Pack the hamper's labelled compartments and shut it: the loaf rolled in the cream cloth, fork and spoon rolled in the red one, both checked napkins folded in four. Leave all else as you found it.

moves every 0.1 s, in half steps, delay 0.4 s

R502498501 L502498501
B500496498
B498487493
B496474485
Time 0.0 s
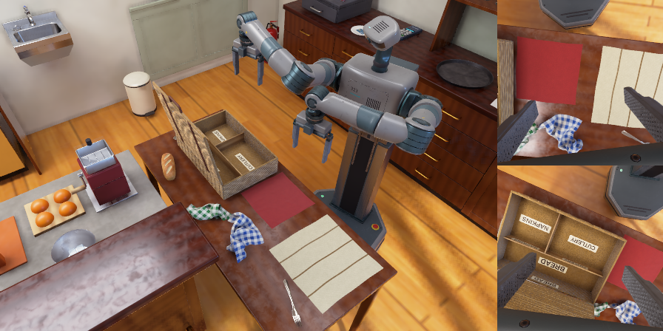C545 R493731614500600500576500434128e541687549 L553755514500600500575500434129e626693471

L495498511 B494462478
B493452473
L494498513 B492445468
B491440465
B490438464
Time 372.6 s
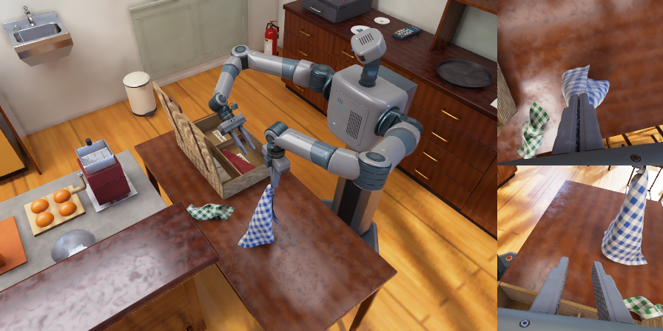C545 R494789555553559439425499433036e487736675 L518774492500600500546500411002e587702441

R504496501480510484500 L523428545500492500500
R504496501480510484500 L524430546501492498500
R506498499480508484500 L523432545501492498500
R504500498483506486500e508536506 L520444538500492500500
R504498498488506489500 L514458529500494500500
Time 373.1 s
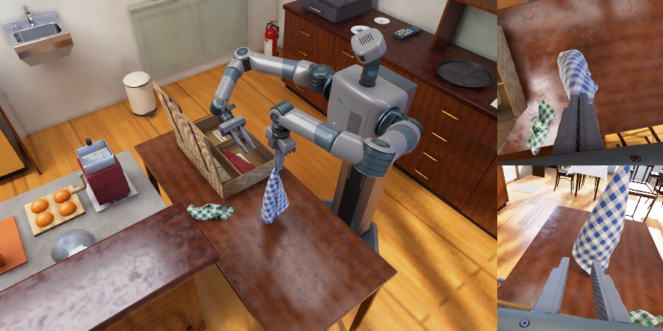C545 R495789555556542429422499438033e490742680 L522758500500600499552500414002e588691446

L510476517
R503496499497502498500 L507488507
hold
hold
hold
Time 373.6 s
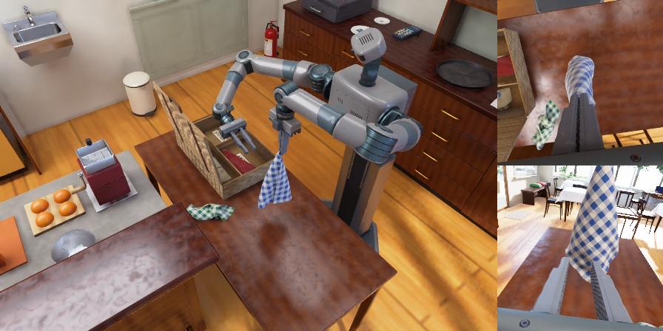C545 R495789555555526421418500443033e493748683 L526745509500600499556499417002e588683451

hold
hold
hold
R507498497 L506498499
hold
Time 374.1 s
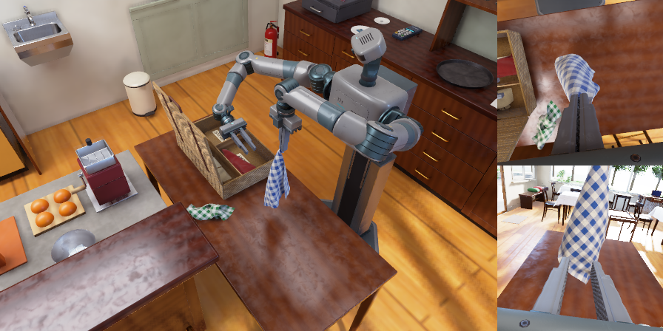C545 R495789555555524420418500443033e493749683 L526744510501600500557499418002e588682452

hold
hold
hold
hold
hold
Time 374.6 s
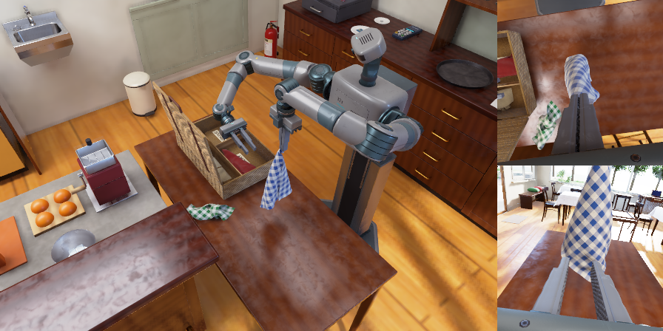C545 R495789555555524420418500443033e493749683 L527744510501600500557499418002e588682452

L504500498
hold
hold
hold
hold
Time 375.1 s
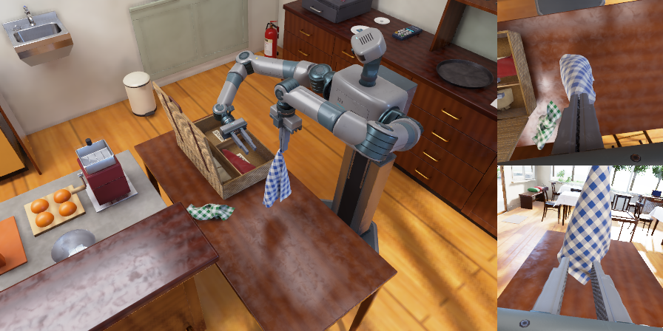C545 R496789555555524420418500443033e493749683 L527744510501600500557499418002e588682452

hold
hold
hold
hold
hold
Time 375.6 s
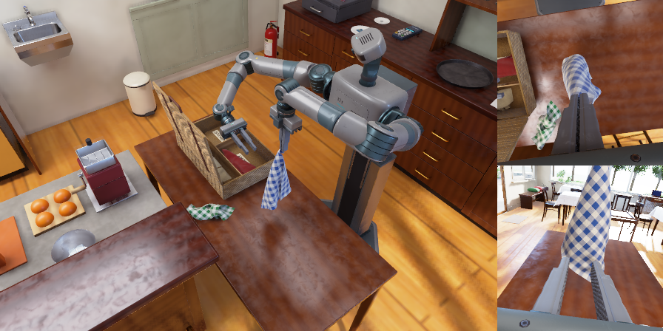C545 R496789555555524420418500443033e493749683 L527744510501600500557499418002e588682452

hold
hold
hold
hold
hold
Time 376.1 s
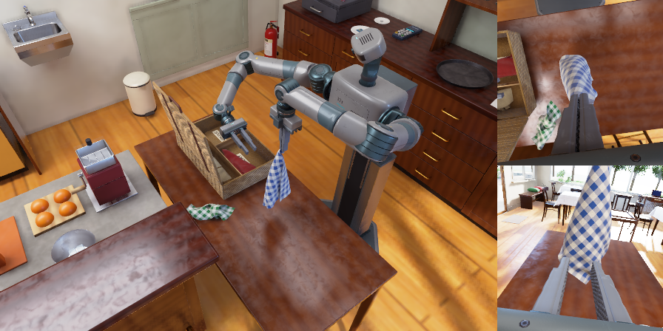C545 R496789555555524420418500443033e493749683 L527744510501600500557499418002e588682452

hold
hold
hold
hold
hold
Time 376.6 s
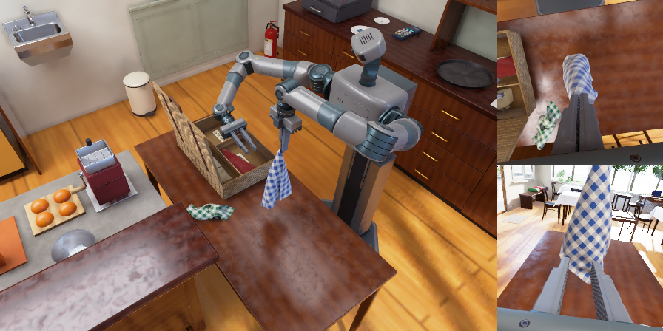C545 R496789555555524420418500443033e493749683 L527744510501600500557499418002e588682452

hold
hold
hold
hold
hold
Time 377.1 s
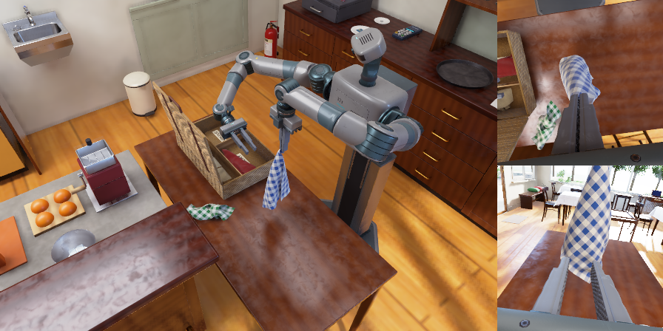C545 R495789555555524420418500443033e493749683 L527744510501600500557499418002e588682452

hold
hold
hold
hold
hold
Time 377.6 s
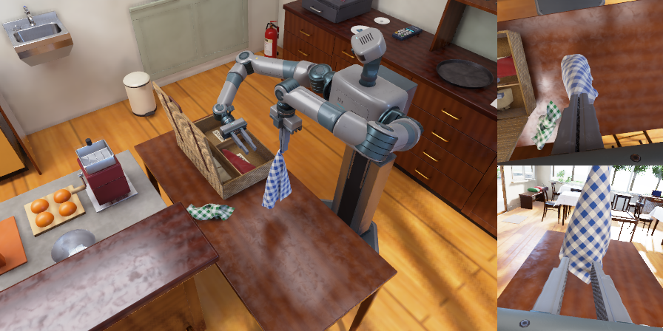C545 R496789555555524420418500443033e493749683 L527744510501600500557499418002e588682452

R504498498 L506496502500506500500
R506500495e497512493 L509492504500516500500
R507500493e497514493 L510490507500528500500
R510500492e499518494 L512488508500536500500
R510500490e497514493 L513488509502540501500
